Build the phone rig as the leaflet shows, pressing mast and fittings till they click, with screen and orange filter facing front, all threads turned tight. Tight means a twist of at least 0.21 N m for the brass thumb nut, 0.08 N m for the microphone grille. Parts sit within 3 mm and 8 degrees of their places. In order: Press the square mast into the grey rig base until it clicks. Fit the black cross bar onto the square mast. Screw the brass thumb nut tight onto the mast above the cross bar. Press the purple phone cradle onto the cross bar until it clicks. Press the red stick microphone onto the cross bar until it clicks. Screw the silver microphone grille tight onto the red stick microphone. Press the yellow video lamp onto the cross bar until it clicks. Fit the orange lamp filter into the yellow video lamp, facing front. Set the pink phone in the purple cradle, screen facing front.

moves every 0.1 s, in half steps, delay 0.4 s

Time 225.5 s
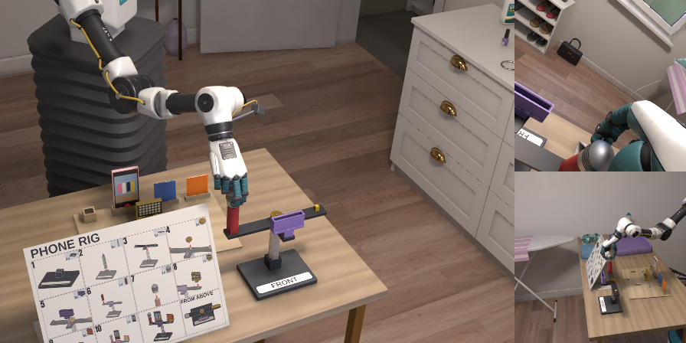C535 R500773611501600500527500404030t516523624i523568625m507568625r490541557l478541552e434749685

R497496503500536500500
R495496504500516500500
hold
hold
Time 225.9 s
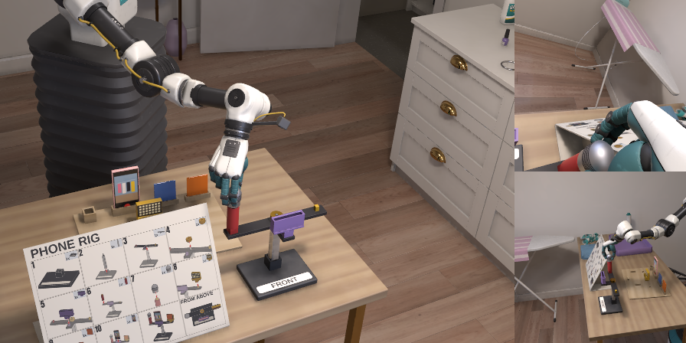C535 R500773611500600500467500405030t516523624i523567625m507567625r490542556l478542551e448736689

R497496503500494500500t499508499i500496500m500496499
R497496503500486500500t500502500i500499500m500499500
R498496505498468501500t500499500i500501500m500501500
R498496505498450501500t500497500i500504500m500503500
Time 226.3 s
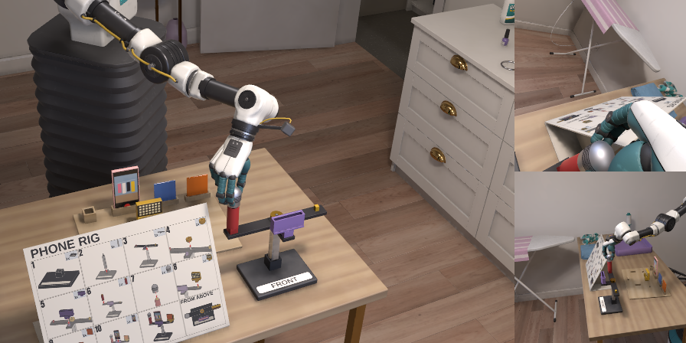C535 R500773611500600500452500412030t516523624i523567625m507567625r490543556l478542551e452728689

R497496503500434500500t500495500i500505500m500505500
R499496503500414500500
R499496503500400500500t500499500i500503500m500505500r500498502l500499501
R499494503500392500500i500502500r500498506l500500503
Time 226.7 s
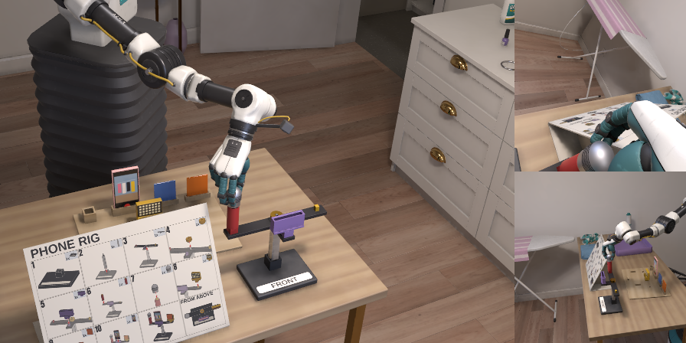C535 R500773611500600500463500407032t516521625i524568625m507568626r490543556l478542551e449734689

R500494504501390497500t499501500i500502500r500499505l500499504
R500496504501392497500r500499503l501497504
R500496504501396497500r500500502l501498504
R500494504500400500500r500500502l501499504
